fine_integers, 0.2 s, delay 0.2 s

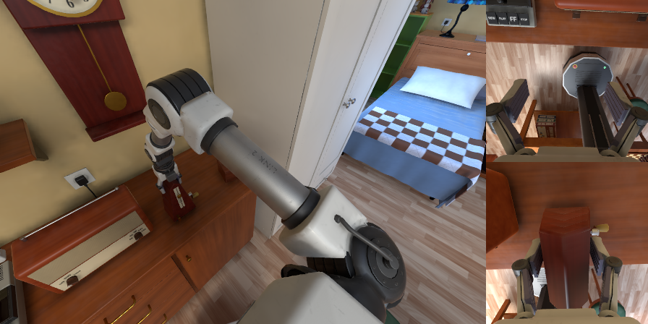R 672 -191 174, 17 0 -98, -1 -100 0, 60. L 565 248 363, 0 0 -100, 0 -100 0, 96. Camera 119 -58 778, 51 -50 -69, -70 -72 0
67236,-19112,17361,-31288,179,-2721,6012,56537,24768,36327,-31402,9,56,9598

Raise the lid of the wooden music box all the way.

68068,-17804,18801,-31291,166,-2760,5055,56366,24825,36403,-31407,4,15,9600
